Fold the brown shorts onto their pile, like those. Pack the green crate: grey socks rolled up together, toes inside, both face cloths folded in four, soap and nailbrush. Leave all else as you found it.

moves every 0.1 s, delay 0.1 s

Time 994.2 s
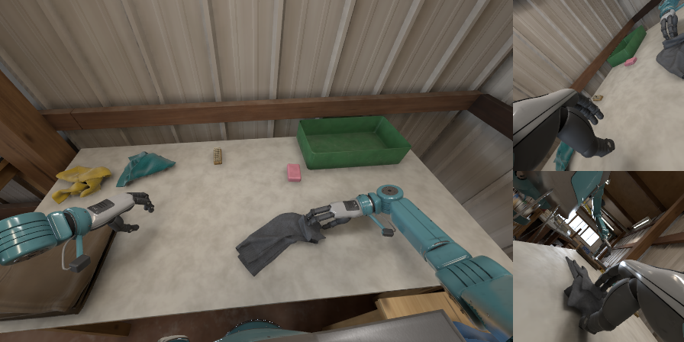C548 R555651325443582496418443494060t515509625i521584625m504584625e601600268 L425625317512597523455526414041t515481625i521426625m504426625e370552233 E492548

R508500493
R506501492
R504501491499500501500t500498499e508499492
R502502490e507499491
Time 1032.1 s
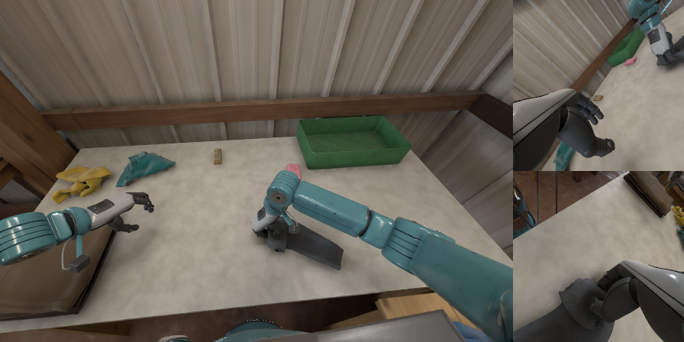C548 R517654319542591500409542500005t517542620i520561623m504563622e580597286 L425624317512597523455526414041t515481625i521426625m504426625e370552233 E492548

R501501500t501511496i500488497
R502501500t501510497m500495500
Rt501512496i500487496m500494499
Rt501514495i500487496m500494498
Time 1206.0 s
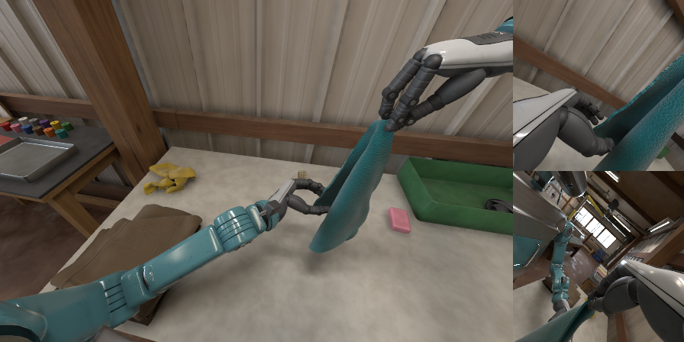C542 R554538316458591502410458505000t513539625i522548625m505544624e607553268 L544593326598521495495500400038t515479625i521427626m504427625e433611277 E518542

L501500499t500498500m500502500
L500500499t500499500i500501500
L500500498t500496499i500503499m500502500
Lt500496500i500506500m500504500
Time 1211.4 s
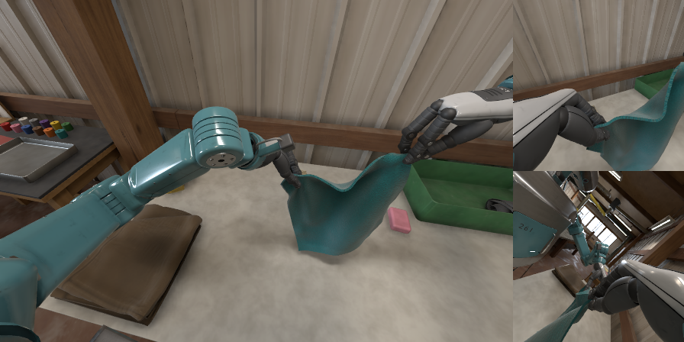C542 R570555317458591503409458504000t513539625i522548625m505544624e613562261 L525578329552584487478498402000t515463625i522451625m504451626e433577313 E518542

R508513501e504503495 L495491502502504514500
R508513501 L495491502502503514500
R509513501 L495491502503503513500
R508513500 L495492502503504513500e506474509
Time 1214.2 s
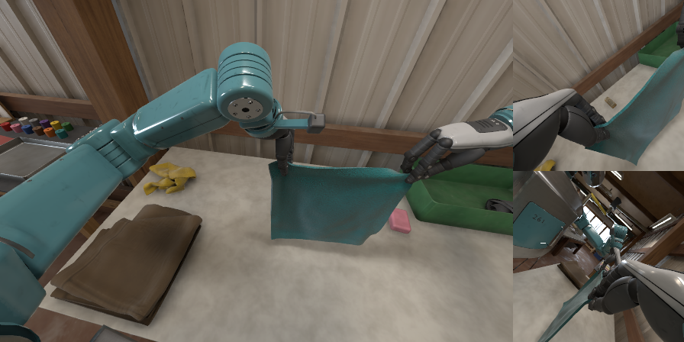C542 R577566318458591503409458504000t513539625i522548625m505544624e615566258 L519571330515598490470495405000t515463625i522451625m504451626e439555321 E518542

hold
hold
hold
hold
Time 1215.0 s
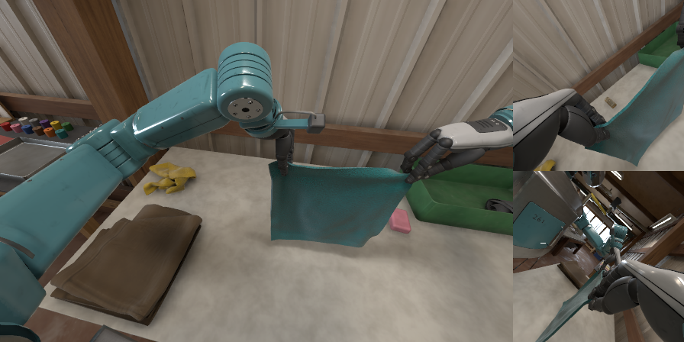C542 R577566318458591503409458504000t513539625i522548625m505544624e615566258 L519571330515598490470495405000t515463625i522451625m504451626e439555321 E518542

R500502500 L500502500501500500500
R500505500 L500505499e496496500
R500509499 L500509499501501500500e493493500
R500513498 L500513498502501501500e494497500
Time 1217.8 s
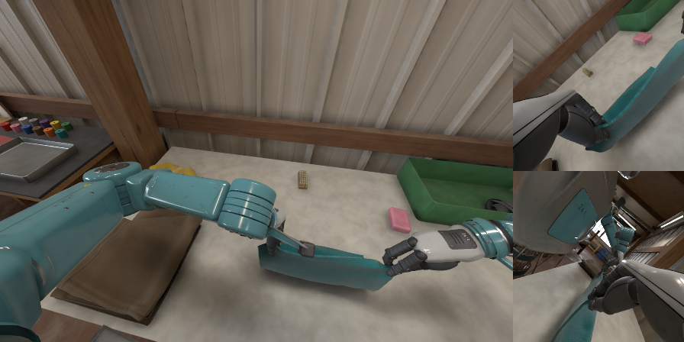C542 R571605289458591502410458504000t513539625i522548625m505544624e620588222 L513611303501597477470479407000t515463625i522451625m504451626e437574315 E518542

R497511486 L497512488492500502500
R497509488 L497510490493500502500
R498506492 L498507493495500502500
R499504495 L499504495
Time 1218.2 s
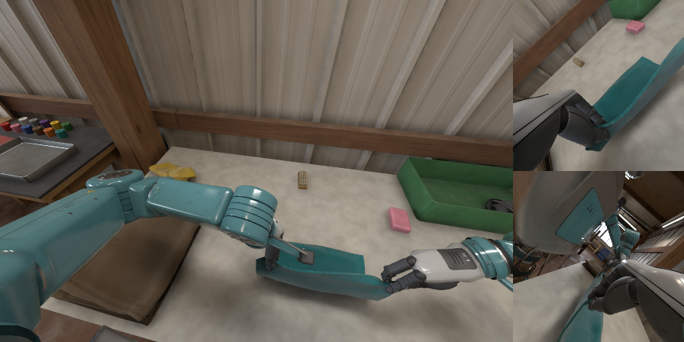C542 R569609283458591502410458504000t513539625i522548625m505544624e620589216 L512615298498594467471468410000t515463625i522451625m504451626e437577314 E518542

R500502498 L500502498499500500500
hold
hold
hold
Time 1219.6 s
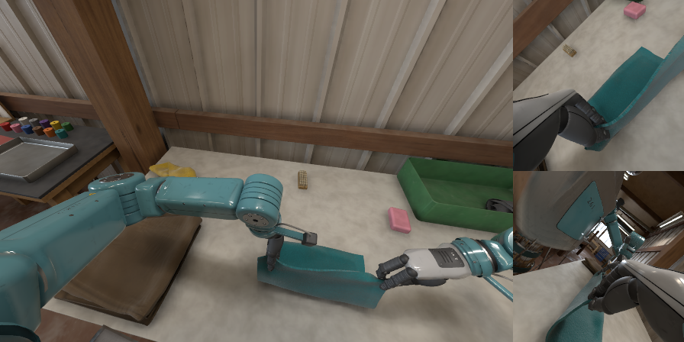C542 R571615289455589502411455505000t513539625i522548625m505544624e617592221 L513620302493588453474453416000t515463625i522451625m504451626e438578313 E518542

R504511513500501501500 L504509510494500503500
R504511513501501502500 L503509510494500502500
R504511513 L503509511495500502500
R504511513500501501500 L503509511495499502500
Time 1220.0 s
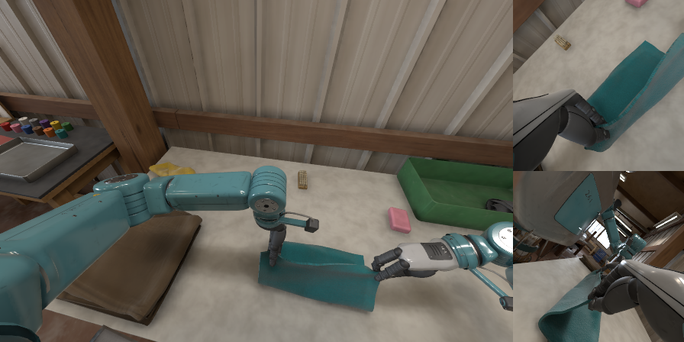C542 R573619295453588503412453505000t513539625i522548625m505544624e615593226 L515624306490583445476444420000t515464625i522451625m504451626e440579313 E518542

R505512513500501501500 L504509511495499502500
R505512513500501502500 L503509510495500502500e507498501
R504512513500501502500 L503510510496500502500e507497502
R504511513 L503510510496499502500e508499501
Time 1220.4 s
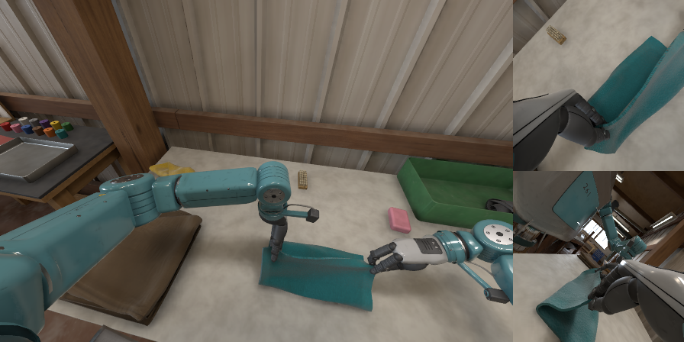C542 R574625300450587503414450507000t513539625i522548625m505544624e612594231 L516628310488578439479438424000t515464625i522451625m504451626e443578314 E518542

R504512512500501501500 L503509510495499502500
R504511512501501502500 L503509510495500502500
R504512512501501502500 L503510510496500502500
R504513512500501501500 L503510509497500502500
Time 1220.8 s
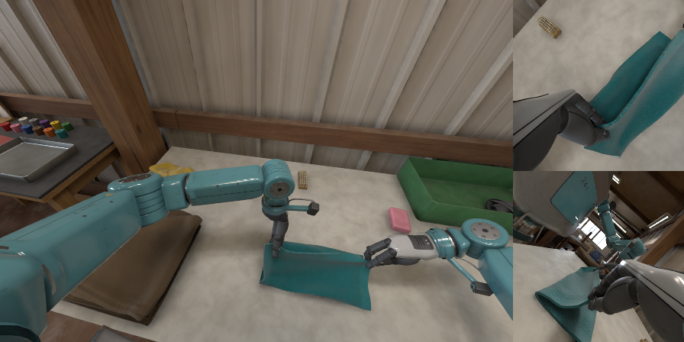C542 R576629305448585505415448507000t513539625i522548625m505544624e609594237 L517632314486574434481432429000t515464625i522451625m504451626e447579314 E518542

R504514511500502501500 L503510509497499502500
R503514510500502501500 L503511508497499502500
R503514510500501502500 L502511508497500501500
R503513511500501502500 L502511508497500501500
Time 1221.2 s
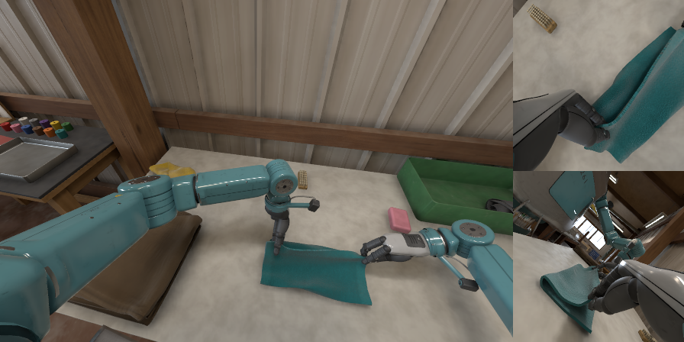C542 R577635310446584505416446509000t513539625i522548625m505544624e606594243 L518636317484570430483429432000t515464625i522451625m504451626e451579313 E518542

R503512511 L502510508497500501500
R503511508500501500500 L502509506498500501500
R503508505500501500500 L501506504499500501500
R501505503 L501504503
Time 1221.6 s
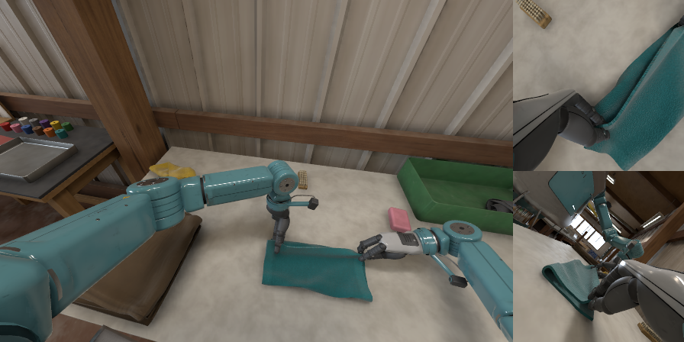C542 R578640313445583506417445510000t513539625i522548625m505544624e603592250 L519640320483567428485426435000t515464625i522451625m504451626e455580312 E518542

R501502502
R501500501500500500500
hold
R500500500
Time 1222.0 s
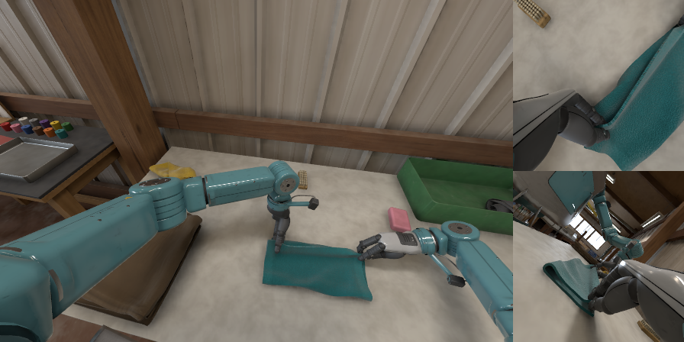C542 R579640314445583506417444510000t513539625i522548625m505544624e602591251 L519640320483567428485426435000t515464625i522451625m504451626e456580312 E518542

hold
R499500500t503514495i498494497m499500500
Rt502508497i499499499m500505501 L501500501
R498499500t502503498i500507501m500509501
R498498500t503497499i500509500m500514502 L502500501
R498498501t504501500i500508501m500509502 L502500501
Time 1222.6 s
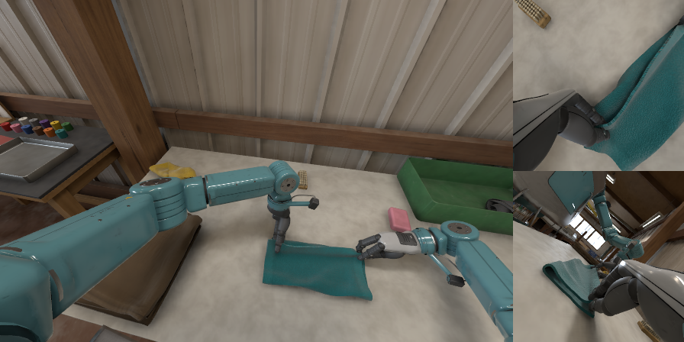C542 R578640314445583506417445510000t512538625i521550626m504549624e602592250 L520640320483567428485426435000t515464625i522451625m504451626e456580312 E518542

R498498501t504495500i499510498m500511501 L502500501
Rt503497500i499506498m500507501 L502501501
R498499500t502492499i499509497m500510500
R498498500t499496500i500505499m500506500 L502500500
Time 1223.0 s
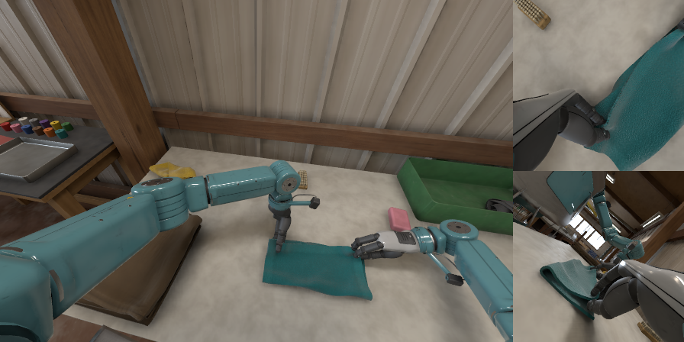C542 R577639314445583506417445510012t516535624i521562624m504561625e602592250 L520640321483567428485426434000t515464625i522451625m504451626e457580312 E518542

R498498500t499494500i500507499m500508500
R498499500500500501500i500504500
Rt499498500
Ri500500501
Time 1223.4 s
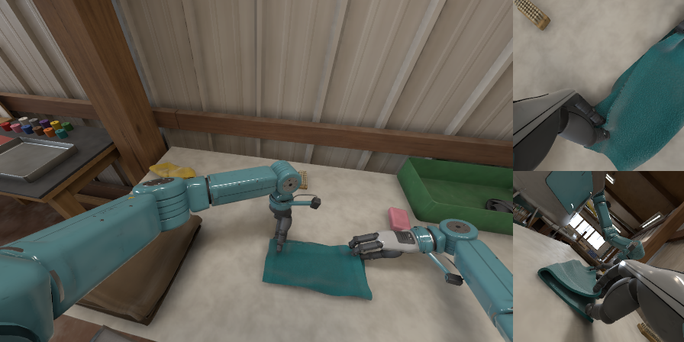C542 R576639314444583506418444510026t516529624i521570623m504569625e602592249 L521640321483567428485426434000t515464625i522451625m504451626e457580312 E518542

Ri500498501m501500500
Ri500497501m501499500
Ri500496501m500498500
Rm500498500
Ri499497501m500498500
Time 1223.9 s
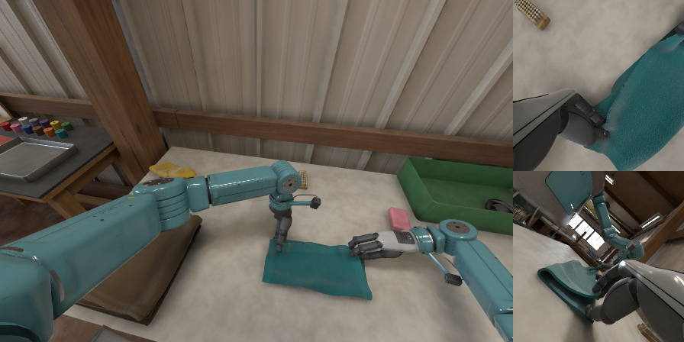C542 R576639314444583506418444510024t515528624i521567625m504568625e602592249 L521640321483567428485426434000t515464625i522451625m504451626e457580312 E518542

R501500500i499497500m500498500
Rm500498500
R503500500
R504500499i500499500
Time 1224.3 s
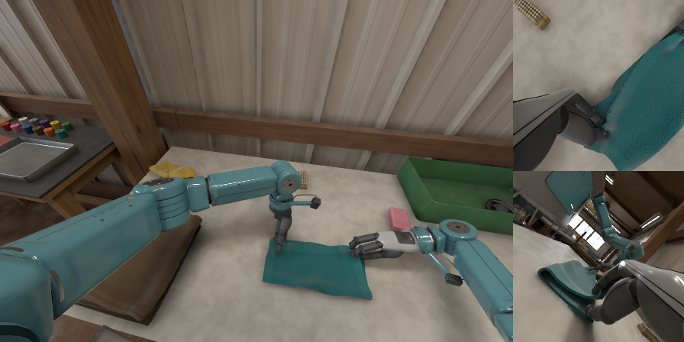C542 R577639314444583506418444510022t515528624i521565626m504565625e602592250 L521640321483567428485426434000t515464625i522451625m504451626e457580312 E518542

R505500499
R505501499
R506501499
R506501498
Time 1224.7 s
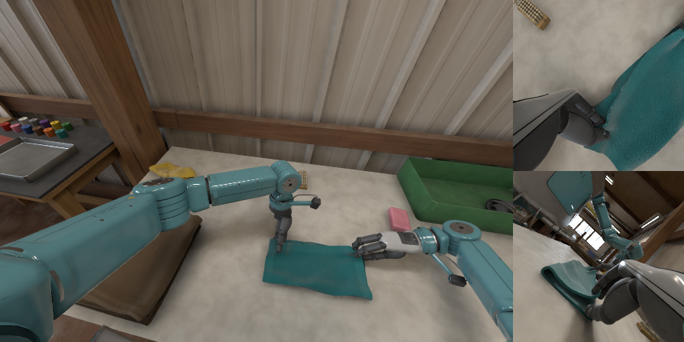C542 R579639314444583506418444510021t515528624i521565626m504565625e603591250 L521640321483567428485426434000t515464625i522451625m504451626e457580312 E518542

R506500498
R505500499
R505501499i500500499
R506501499
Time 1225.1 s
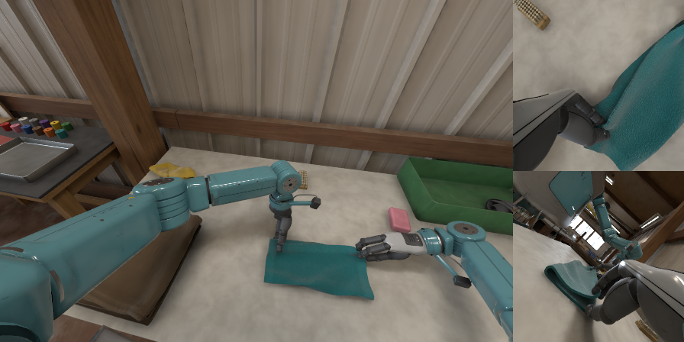C542 R581639313444583506418444510022t515528624i521565626m504565625e603590251 L521640321483567428485426434000t515464625i522451625m504451626e457580312 E518542

R506500499
R506500499
R506501498
R506501498
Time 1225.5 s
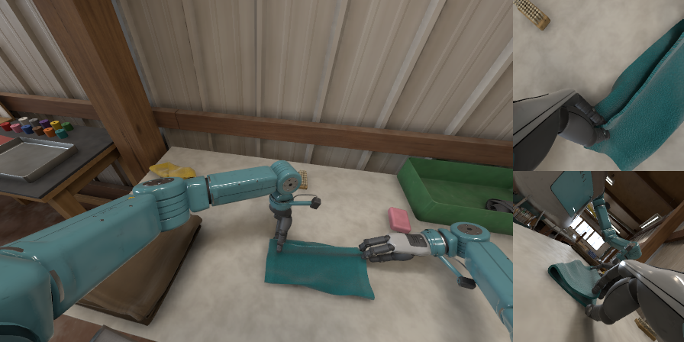C542 R584639312444583506418444510022t515528624i521565625m504566625e603589252 L521640321483567428485426434000t515464625i522451625m504451626e457580312 E518542

R506500499
R506500499
R505500499i500499500
R506500499
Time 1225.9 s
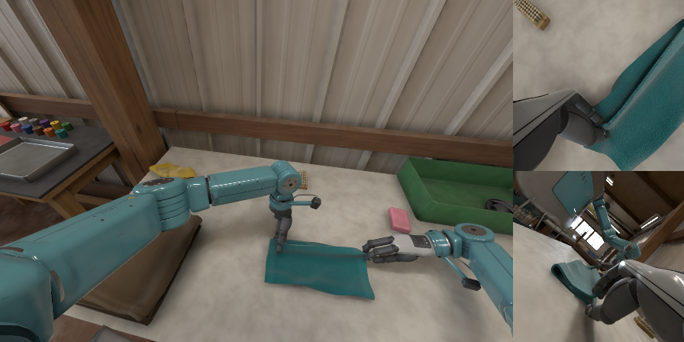C542 R586640312444583507418444510022t515528624i521566625m504566626e604588253 L521640321483567428485426434000t515464625i522451625m504451626e457580312 E518542

R506500499
R505501499 L500500500499500500500
R504501499
R504500499 L500500500
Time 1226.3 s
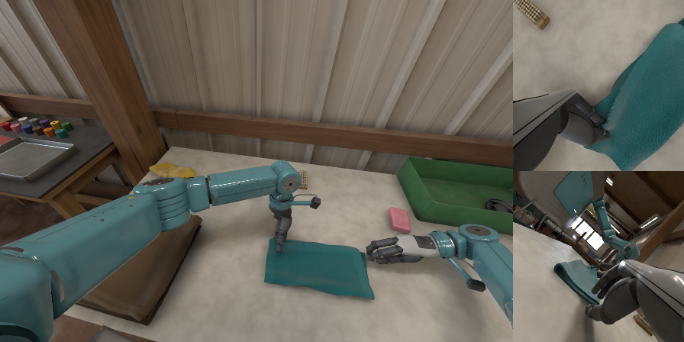C542 R588640311444583507418444510022t515528624i521565625m504565625e604586255 L521640321483567427485425435000t515464625i522451625m504451626e458580312 E518542

R503500499
R502500499
hold
hold
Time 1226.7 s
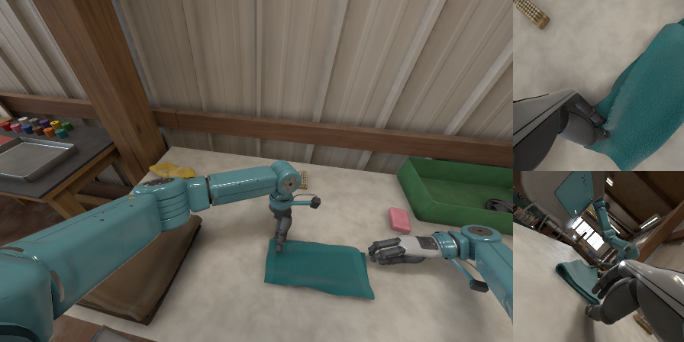C542 R589640311444583506418444510022t515528624i521565625m504565625e604585256 L521640321483567427485425435000t515464625i522451625m504451626e458580312 E518542

hold
L500499500t501486496i499507497m500503498
L500498499t501490498i499503499m500500499
L499497498t500499499i500491501m500492499
L499497498t500498499i499496500m500496499
L500498498t500504499i500488500m500491500
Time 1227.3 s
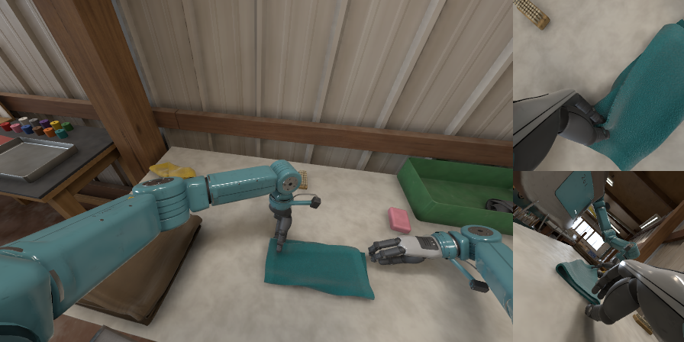C542 R589640311444583506418444510022t515528624i521565625m504565625e604585256 L521639320483567427485426435001t515463625i521447626m504447625e457579312 E518542

L500498499t501500500i500491500m500497501
L500498499t501505500i500490498m500494501
L499498498t500501500i500499499m500498500
L499498498t500506500i500496500m500493500
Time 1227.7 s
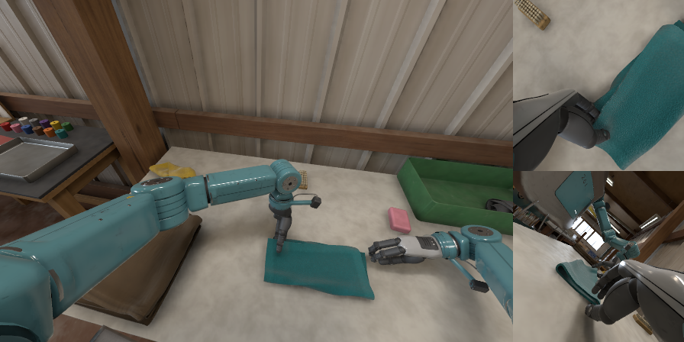C542 R589640311444583506418444510022t515528624i521565625m504565625e604585255 L521638320483567427485425435011t515466625i521438625m504441626e456579312 E518542

Lt500506500i500497500
L500499499t500505500
hold
L500500501m500498500
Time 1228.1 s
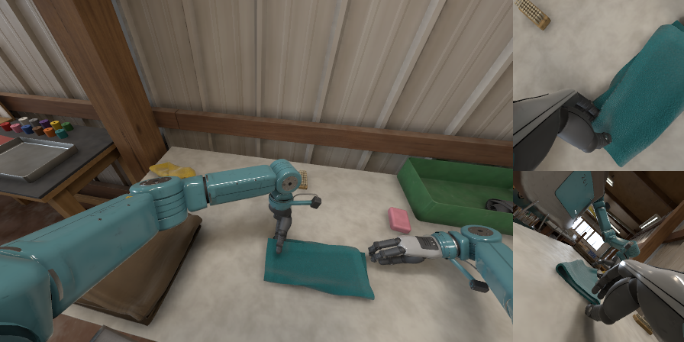C542 R589640311444583506418444510022t515528624i521565625m504565625e604585256 L520638319483567427485425435021t515471625i521435625m504435625e456579313 E518542

L501500503
L501499505
L501499507
L502499508
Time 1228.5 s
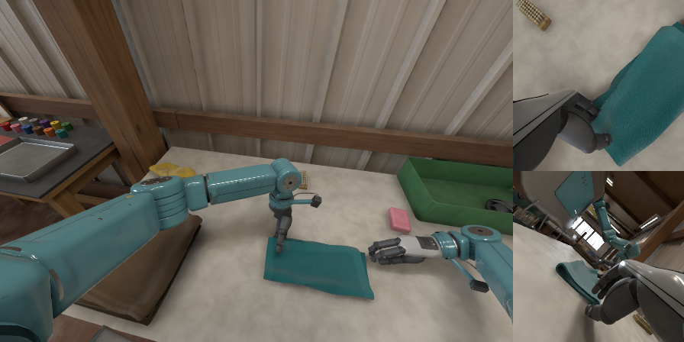C542 R589640311444583506418444510022t515528624i521565625m504565625e604585256 L521638321483567427485425435022t515472624i521435625m504434625e457579313 E518542

L502499508
L502499507
L501499506
L501500504m500501500
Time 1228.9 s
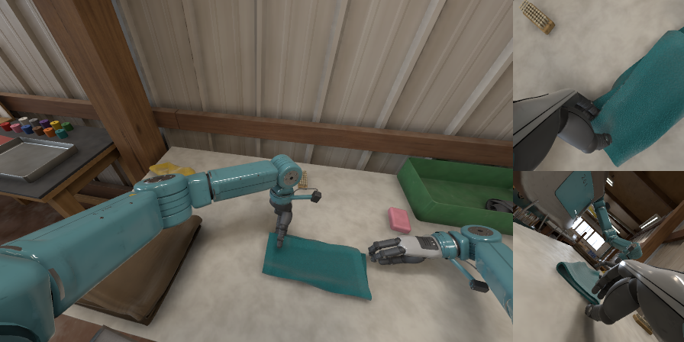C542 R589640311444583506418444510022t515528624i521565625m504565625e604585255 L521637324483567427485425435022t515472624i521435625m504434625e459578313 E518542

hold
hold
hold
hold
R499498500500500499500t500494500i500506500m500506500
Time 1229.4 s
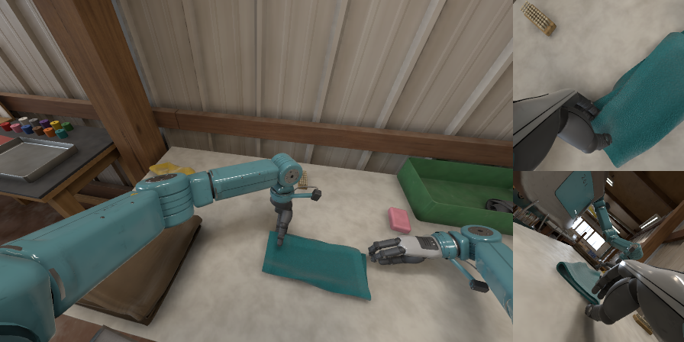C542 R589640311444583506418444510022t515528624i521565625m504565625e604585256 L522637324483567427485425435022t515472624i521435625m504435625e460578313 E518542

R497494500500501497500t500488500i500512500m500511500
R494489499500502495500t500487500i500513500m500513500
R491483498499502494500e515511469
R488479497499502493500e515506471
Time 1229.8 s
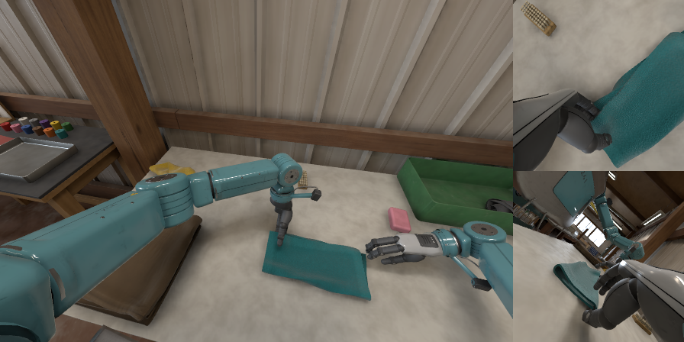C542 R587635311450586507414450512047t515516624i521578625m504578625e608590245 L522637324483567427485425435022t515472624i521435625m504435625e460578313 E518542

R484477497499503492500t500499500i500501500m500500499
R479481498499503490500t500495500i500505500m500505500
R474487499498502490500t500491500i500509500m500509500
R471493501498502491500
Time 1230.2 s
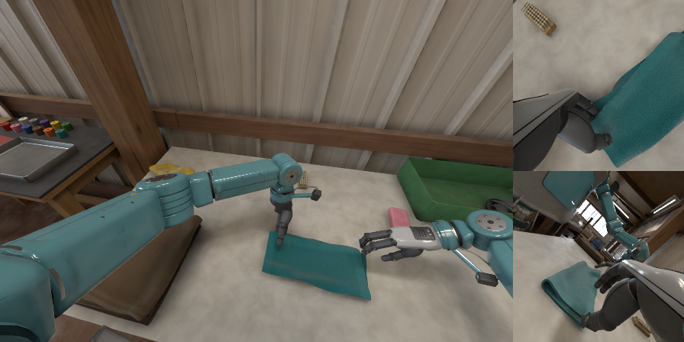C542 R579628310463593506409463517058t515511624i521583625m504584625e612591237 L522637324483567427485425435022t515472624i521435625m504435625e460578313 E518542

R471496501499502491500i500505500m500505500
R470497501499502491500
R470498501498502491500
R471498501498502491500
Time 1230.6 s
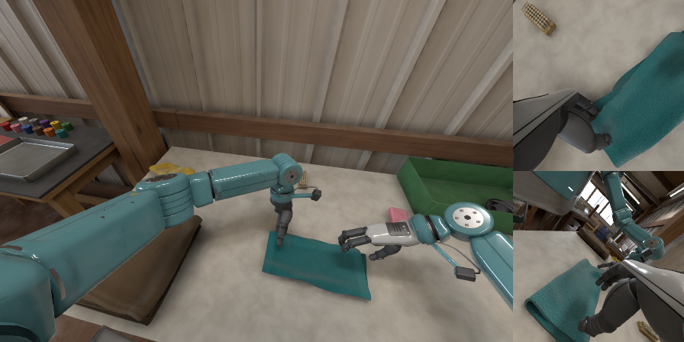C542 R567627310476597505405476520067t515506624i521588625m504588625e611592237 L522637324483567427485425435022t515472624i521435625m504435625e460578313 E518542

R471499501498502491500
R471500501498501491500
R471501502498501491500
R473506502499501492500
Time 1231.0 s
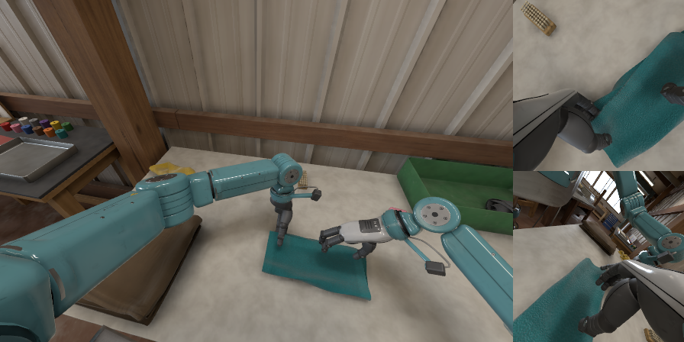C542 R556627311490599502403490523067t515506624i521588625m504588625e608593242 L522637324483567427485425435022t515472624i521435625m504435625e460578313 E518542

R476512502499501493500
R481516502499501494500
R486516502499501496500
R491513501499501497500
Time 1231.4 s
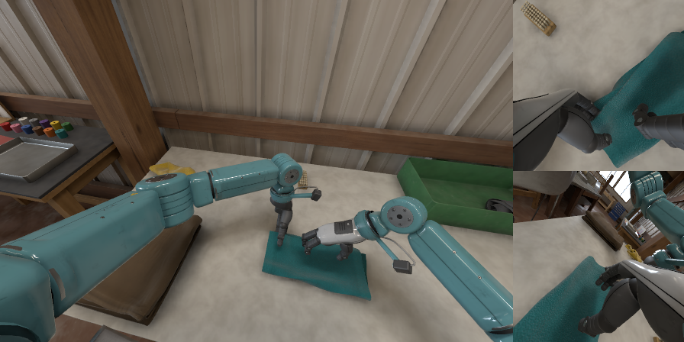C542 R548633311499600501403499525067t515506624i521588625m504588625e603595245 L522637324483567427485425435022t515472624i521435625m504435625e460578313 E518542

R495508501
R498504500
hold
hold
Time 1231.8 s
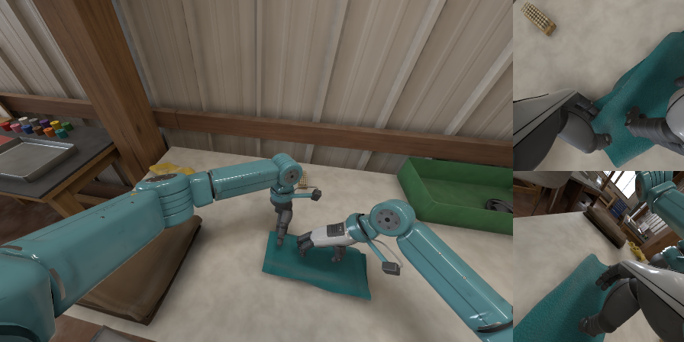C542 R546635312500600500403500525067t515506624i521588625m504588625e602596246 L522637324483567427485425435022t515472624i521435625m504435625e460578313 E518542

hold
R500501500
R499502500
R498505500
R498507500
R498508500
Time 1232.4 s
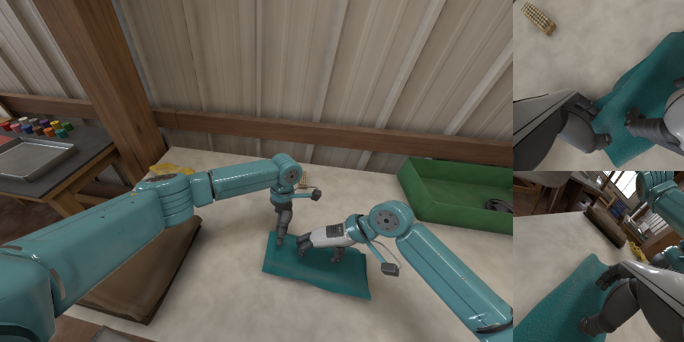C542 R546637312500600500403500525067t515506624i521588625m504588625e601596245 L522637324483567427485425435022t515472624i521435625m504435625e460578313 E518542

R498508500500499500500
R498506500
R499504500
hold
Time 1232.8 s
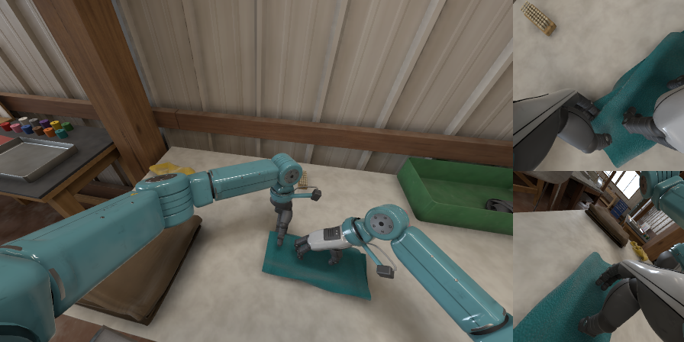C542 R545639312500600500403500524067t515506624i521588625m504588625e600597245 L522637324483567427485425435022t515472624i521435625m504435625e460578313 E518542

hold
hold
R499501500
R500503500
R500505500
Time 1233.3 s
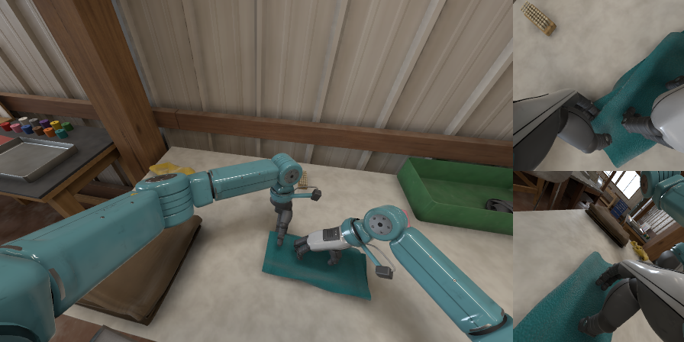C542 R545640312500600500403500524067t515506624i521588625m504588625e600597245 L522637324483567427485425435022t515472624i521435625m504435625e460578313 E518542

R500505500
R500505499
R500504499
hold
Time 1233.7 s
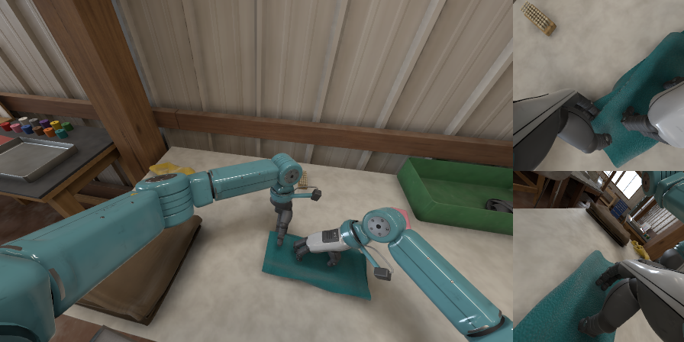C542 R545642312500600500403500524068t515506624i521588625m504588625e600597245 L522637324483567427485425435022t515472624i521435625m504435625e460578313 E518542

R500501500t501499500
hold
R500502500
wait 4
L501499503t500501500i500499500m500499500
Ri500501501 L502499506
L503499512
